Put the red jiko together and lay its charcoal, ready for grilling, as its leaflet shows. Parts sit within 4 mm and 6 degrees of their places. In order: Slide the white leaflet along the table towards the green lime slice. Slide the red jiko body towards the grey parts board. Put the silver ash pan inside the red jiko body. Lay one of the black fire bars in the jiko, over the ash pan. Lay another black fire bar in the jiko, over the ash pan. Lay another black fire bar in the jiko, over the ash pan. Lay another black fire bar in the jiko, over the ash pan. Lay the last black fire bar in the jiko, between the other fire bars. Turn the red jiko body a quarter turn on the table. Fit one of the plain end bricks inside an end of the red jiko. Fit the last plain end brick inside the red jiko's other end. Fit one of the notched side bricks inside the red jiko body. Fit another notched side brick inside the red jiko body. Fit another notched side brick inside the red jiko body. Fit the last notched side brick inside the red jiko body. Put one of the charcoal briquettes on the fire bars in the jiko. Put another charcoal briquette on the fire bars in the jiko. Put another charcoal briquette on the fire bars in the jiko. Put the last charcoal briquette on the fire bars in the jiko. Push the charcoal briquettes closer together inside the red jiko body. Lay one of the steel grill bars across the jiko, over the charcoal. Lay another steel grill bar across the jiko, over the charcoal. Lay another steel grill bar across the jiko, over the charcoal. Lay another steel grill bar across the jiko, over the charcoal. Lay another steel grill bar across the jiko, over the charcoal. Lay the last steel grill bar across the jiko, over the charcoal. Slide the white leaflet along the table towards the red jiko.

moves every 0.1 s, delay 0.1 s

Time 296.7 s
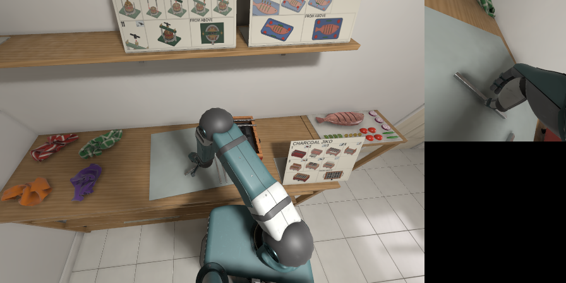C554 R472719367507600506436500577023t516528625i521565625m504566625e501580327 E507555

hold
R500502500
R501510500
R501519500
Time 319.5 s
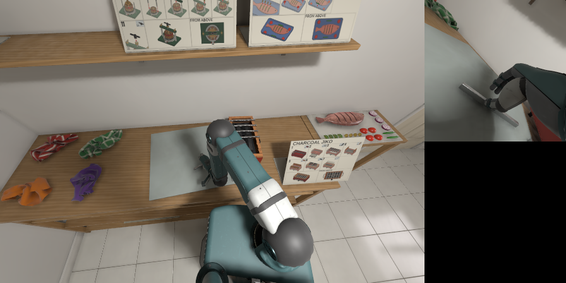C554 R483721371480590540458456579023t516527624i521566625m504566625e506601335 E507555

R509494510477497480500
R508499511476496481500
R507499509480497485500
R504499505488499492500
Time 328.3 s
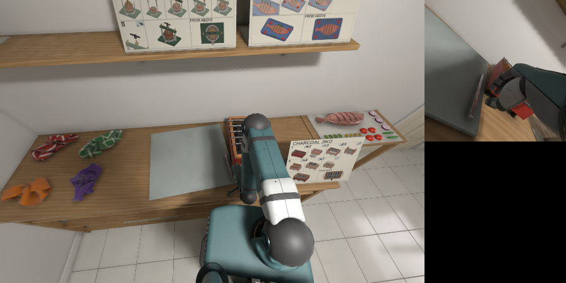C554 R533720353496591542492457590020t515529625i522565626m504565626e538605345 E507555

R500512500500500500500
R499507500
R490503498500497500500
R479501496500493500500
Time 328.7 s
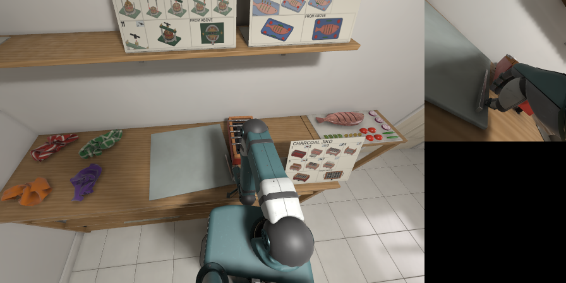C554 R533725353496590542492457590022t515528625i522566626m504566626e538611345 E507555

R472500496500491500500
R470500497500491500500t501499500
R470500499500491500500
R470500501500491500500
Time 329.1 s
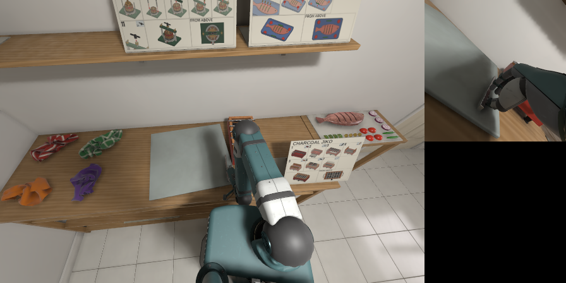C554 R523726352492590542483457589022t515529624i522566626m504566626e529611344 E507555

R470500503500492500500t501499500
R470500505500492500500
R471500507500493500500
R472500509500493501500
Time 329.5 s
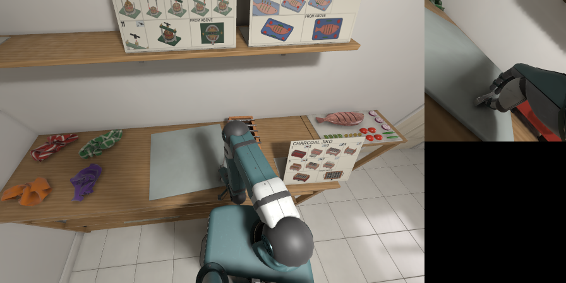C554 R511726353487591541472458586022t515529624i522566626m504566626e519609341 E507555

R473500511500494501500
R473500513499495500500t501499501
R474500516500495500500
R475500517500496500500
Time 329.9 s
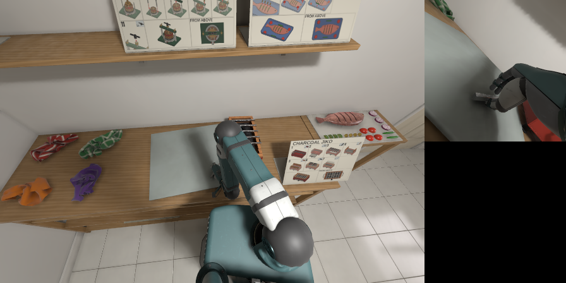C554 R500726357484591539465458584022t515528624i522566626m504566626e512605339 E507555

R476500518500497500500
R478500520500497500500
R480501522t501499500
R483500522500499500500
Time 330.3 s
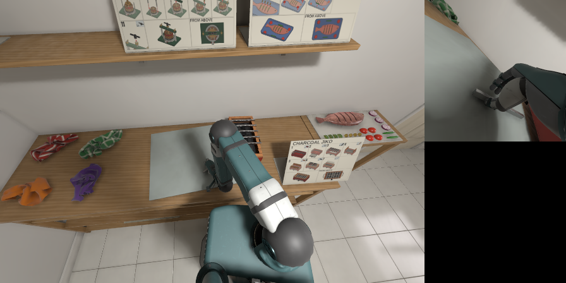C554 R490725365482591538461458582023t515528625i522566626m504566626e508602337 E507555

R488499516
R494495508
R502485501498500498500
R508476500495500495500t500501500
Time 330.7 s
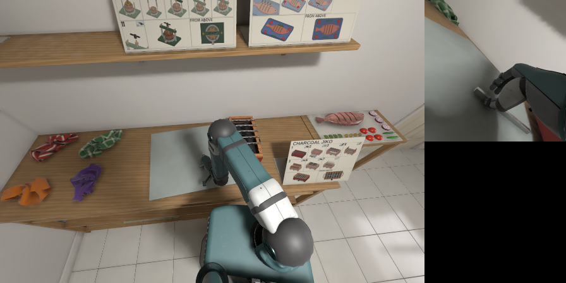C554 R485725371481591538459458581023t516527625i522566626m504566626e507601336 E507555

R516482507487500488500
R523493516479500482500
R523499519478500482500t499500500
R520499516482499486500
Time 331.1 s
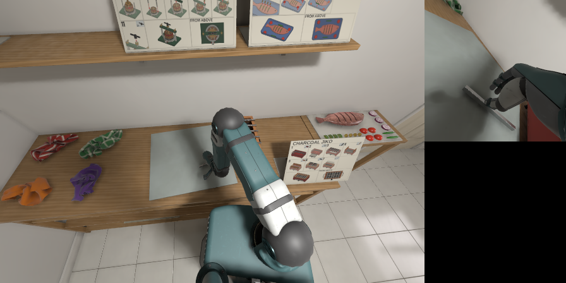C554 R491719374496597522455479587022t516528625i522566626m504566626e512585335 E507555

R512499508489499492500
R505499503
hold
hold
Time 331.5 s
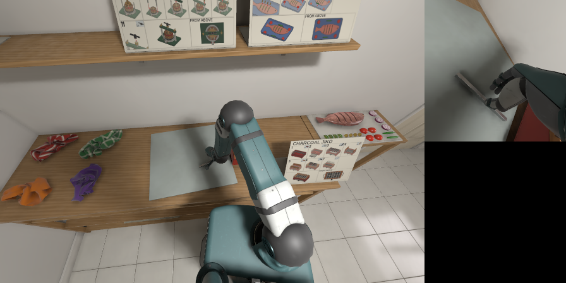C554 R497719377508600505452500588022t515528625i522566626m504566626e516580334 E507555

R503510500499502501500
R504520499499503502500
R503523500
R501518500
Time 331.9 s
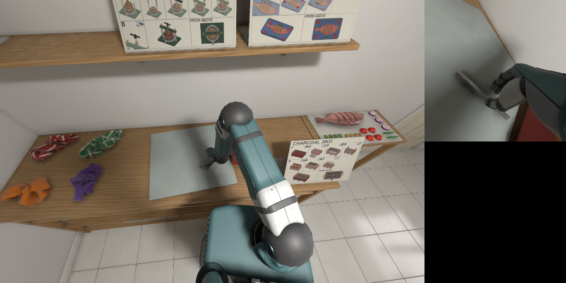C554 R498723377508600504454500589022t515528625i522566626m504566626e516583336 E507555

hold
R501503499500500500500
hold
hold
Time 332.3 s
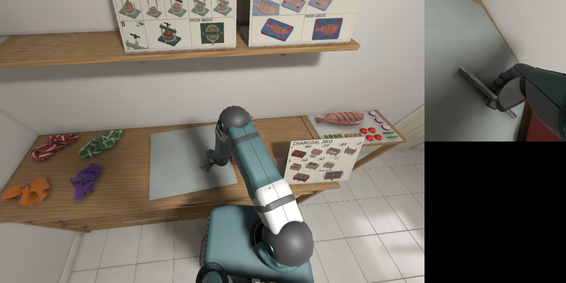C554 R498727377507600504455500589022t515528625i522566626m504566626e516588337 E507555

Rt500506500i499494500m500494500
hold
Rt500506500i500493500m500494500
Rt500506499i500493499m500494499
Rt500506499i500493499m500494499
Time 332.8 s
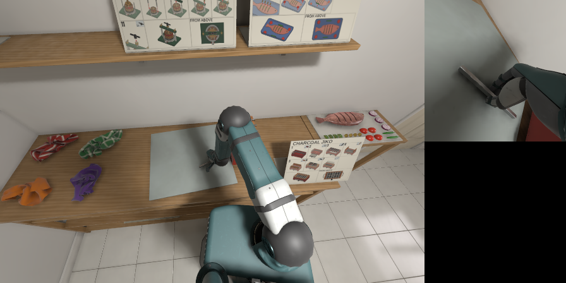C554 R498727377507600504455500589011t515534625i521560626m504560626e516588337 E507555

Rt500505500i500493500m500497500
Rt500503499i500497499m500499499
R500501500t501508497i500495497m501498498
Rt501513495i499493496m501496498
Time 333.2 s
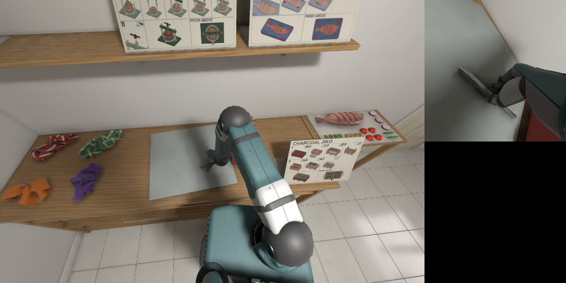C554 R498727377507600504455500589006t515536625i521556627m504557626e516587337 E507555

hold
R500497500i499492497
R500484500
R500468500
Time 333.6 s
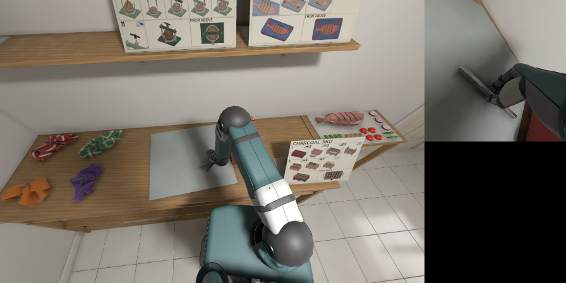C554 R498727377507600504455500589004t515537624i521556625m505557625e516587337 E507555

R500450500
R502438500500501500500
R510434501500502500500
R521439501500504500500
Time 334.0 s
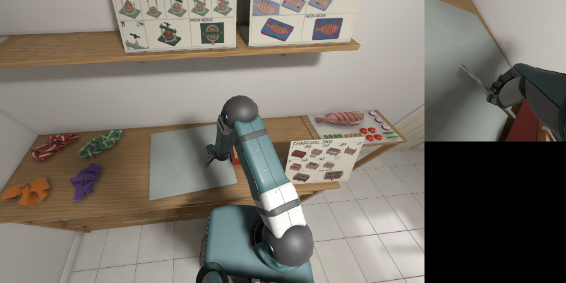C554 R498709377507600504455500589004t515537624i521556625m505557625e518571331 E507555

R541458503500508499500
R559478506500513499500
R570493507499515499500
R572498507500516499500
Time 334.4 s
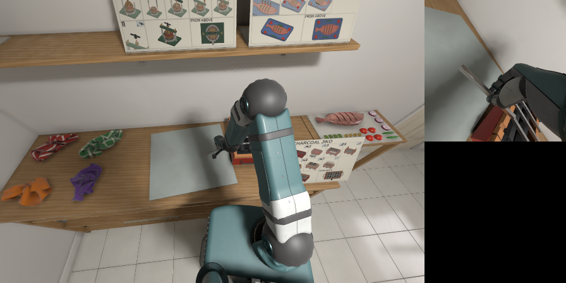C554 R513691378508600504465499594004t515537624i521556625m505557625e529555323 E507555

R572499505500515499500
R570498505500515499500
R561498505500513499500
R548499504500509499500
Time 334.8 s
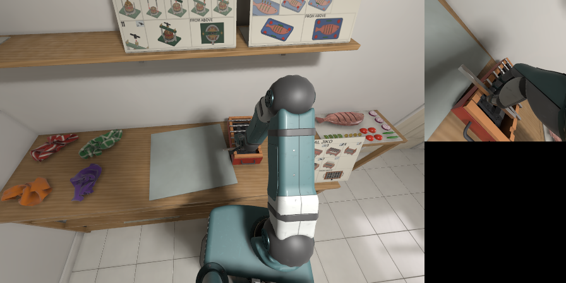C554 R540690380509600501486500599004t515537624i521556625m505557625e544554324 E507555

R528500502500505499500
R512500501
hold
hold
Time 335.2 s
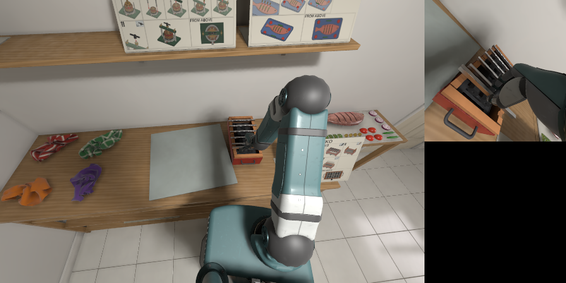C554 R552690381510600500495500600004t515537624i521556625m505557625e550554324 E507555

hold
hold
R501508500500500499500
R502516499
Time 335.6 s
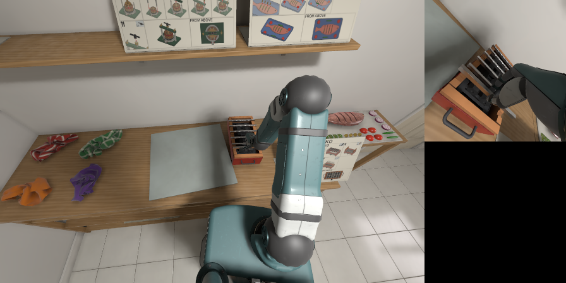C554 R553690381510599500495500600004t515537624i521556625m505557625e550554324 E507555

R502518499
R501514500
R500510500
R500507500500499500500
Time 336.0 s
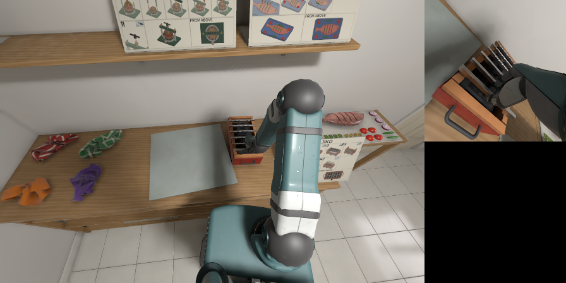C554 R554697381511599500495500600004t515537624i521556625m505557625e551559328 E507555

R500505500
hold
R500499500500500500500
hold
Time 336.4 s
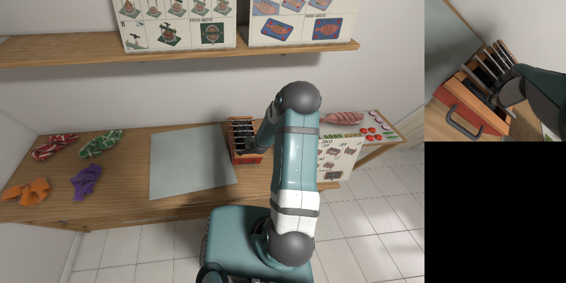C554 R554699381511599500494500600004t515537624i521556625m505557625e551561330 E507555

R500500500t502509497i500494498
Rt501503499i500498499m500499499
Rt500499500i500501500m500501500
Rt500497500i500503500m500503500
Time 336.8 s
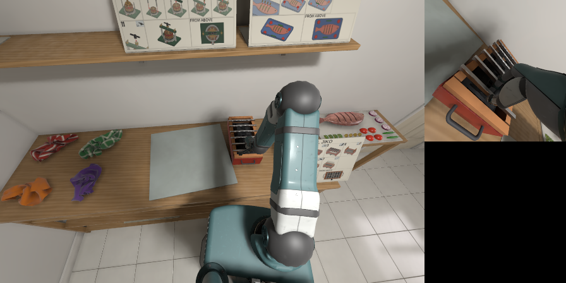C554 R554699381511599500494500600005t515536624i521556625m505557625e551561330 E507555

Rt500495500i500505500m500505500
hold
Rt500498500i500503500m500503500
Rt500499500i500502500
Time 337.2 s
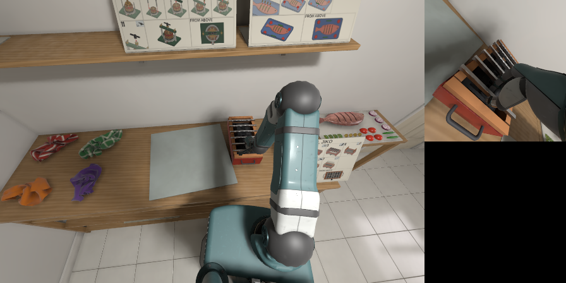C554 R554699381511599500494500600014t515532624i521561625m505561625e551561330 E507555

hold
R499500500
hold
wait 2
R501487500
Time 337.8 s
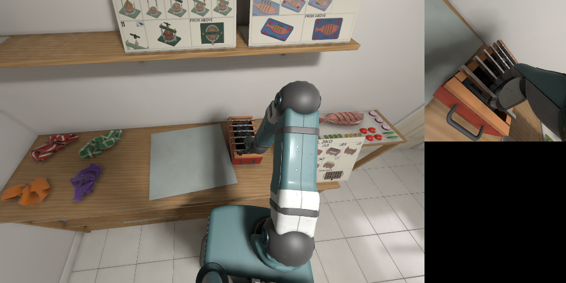C554 R553699381511599500494500600016t515531624i521563625m504562625e551561330 E507555

R506474501499500499500
R522469506496501498500
R539473513493503497500
R552475518491503497500
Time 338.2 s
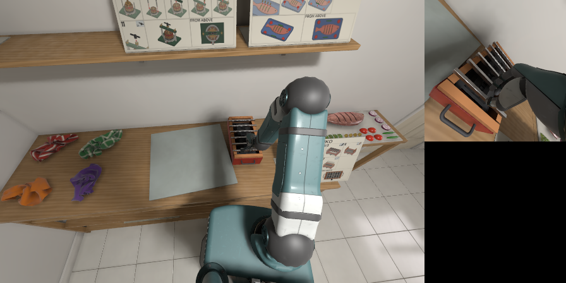C554 R557691382512599498495502600017t515531624i521563625m504563625e553555325 E507555

R557476519490503496500
R558476518490502497500
R559476517490501497500
R560475515490500498500
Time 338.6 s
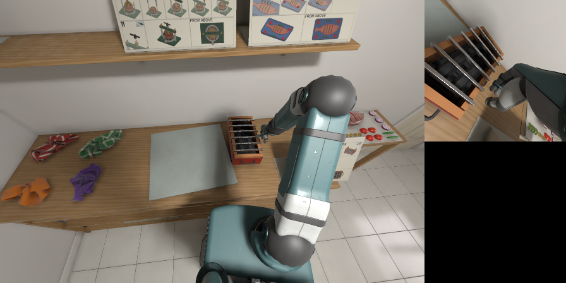C554 R578681389516597485499516599017t515531624i521563625m504563625e561552320 E507555

R560475510490500498500
R558473500490499499500
R557472490489499500500
R556471484489499501500
